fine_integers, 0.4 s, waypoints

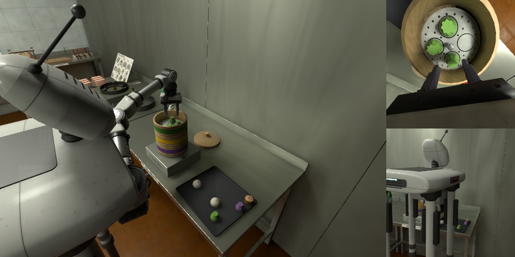R 646 447 309, 0 0 -100, -83 55 0, 53. Base. Camera 189 -452 872, 46 69 -56, 83 -56 -1
64616,44694,30937,-14894,27658,0,5331,0,0,0

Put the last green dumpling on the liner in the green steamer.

63381,36694,34613,-11414,29239,18,5331,-1,-3,-1
